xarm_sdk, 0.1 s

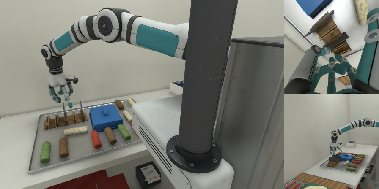R 697 407 999, 9 0 -100, 1 100 0, 20, tips 0 -18 147, 111 -36 130, 11 15 147, -10 14 147, 20 6 93. Base. Camera -233 362 1375, 84 -38 -39, -41 -91 0
arm.set_servo_cartesian([697.0, 406.9, 999.2, -179.9, 5.2, 179.7])
arm.set_gripper_position(108)
arm.move_thumb(0.0, -18.4, 146.6)
arm.move_index(111.1, -36.3, 129.6)
arm.move_middle(10.5, 14.7, 146.7)
arm.move_ring(-10.4, 14.2, 146.8)
arm.move_little(19.6, 6.5, 92.9)
base.move(0.0, 0.0, 0.0)

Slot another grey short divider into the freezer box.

arm.set_servo_cartesian([697.2, 407.2, 997.8, -179.9, 5.2, 179.7])
arm.set_gripper_position(111)
arm.move_index(111.2, -36.6, 129.4)
arm.move_middle(10.6, 15.3, 146.5)
arm.move_ring(-11.2, 14.8, 146.5)
arm.move_little(19.5, 6.5, 92.9)
base.move(0.0, -0.2, 0.0)
